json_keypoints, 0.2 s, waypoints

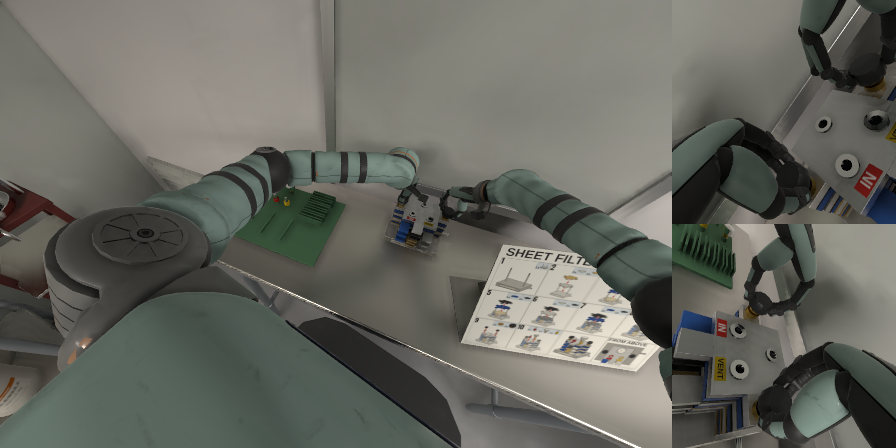R 591 -14 160, 0 -2 -100, 55 83 -1, 26, tips 13 21 104, 18 59 105, 3 60 105. L 571 118 161, 0 0 -100, -100 7 0, 26, tips 14 -21 104, 18 -59 105, 3 -59 105. Base. Head 33 54. Camera 57 40 673, 50 32 -81, 54 -84 0
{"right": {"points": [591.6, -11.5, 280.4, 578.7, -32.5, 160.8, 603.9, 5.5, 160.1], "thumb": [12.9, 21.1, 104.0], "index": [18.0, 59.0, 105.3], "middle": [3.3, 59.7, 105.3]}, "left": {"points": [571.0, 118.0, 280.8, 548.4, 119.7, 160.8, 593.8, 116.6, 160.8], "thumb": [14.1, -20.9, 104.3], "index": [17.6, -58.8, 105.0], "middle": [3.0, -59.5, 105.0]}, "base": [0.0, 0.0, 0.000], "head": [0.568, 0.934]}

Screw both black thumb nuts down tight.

{"right": {"points": [592.0, -12.1, 280.8, 579.4, -22.3, 160.9, 604.5, -4.3, 160.7], "thumb": [14.0, 36.3, 100.1], "index": [17.1, 48.3, 102.6], "middle": [3.4, 52.5, 103.3]}, "left": {"points": [570.5, 119.6, 280.2, 556.8, 126.2, 160.2, 584.5, 112.9, 160.2], "thumb": [14.2, -37.7, 99.4], "index": [17.0, -48.1, 102.1], "middle": [3.2, -53.7, 103.3]}, "base": [0.0, -0.1, 0.000], "head": [0.567, 0.934]}
